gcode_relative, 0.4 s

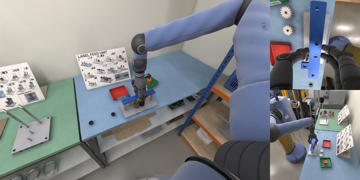R 613 -216 122, 0 0 -100, -99 -13 0, 35, tips 0 -29 176, 15 29 178, -15 28 178. Base. Camera 134 -32 673, 68 -22 -70, -32 -95 0

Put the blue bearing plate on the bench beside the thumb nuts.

G91 G1 X-0.6 Y9.9 Z13.4 A0.0 B0.0 C0.0 S19.8
